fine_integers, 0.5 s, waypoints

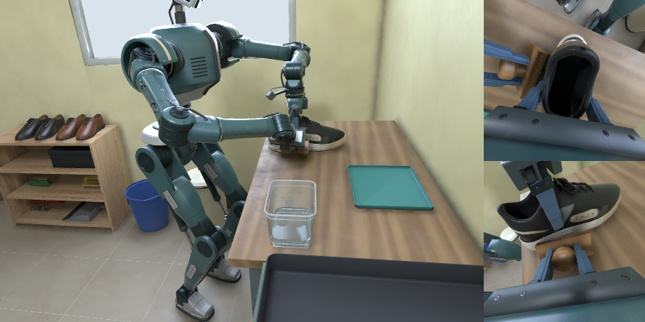R 436 -1 50, -14 79 -60, 99 15 -3, 37. L 409 87 75, -1 1 -100, -43 90 2, 70. Base. Camera 853 -1054 517, -46 78 -42, 87 48 -7
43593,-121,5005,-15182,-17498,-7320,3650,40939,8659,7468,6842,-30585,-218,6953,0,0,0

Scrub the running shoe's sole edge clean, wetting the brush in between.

52010,3669,4957,-15784,-18268,-6570,0,41067,8590,7441,6904,-30599,-168,6064,-4,-1,-2
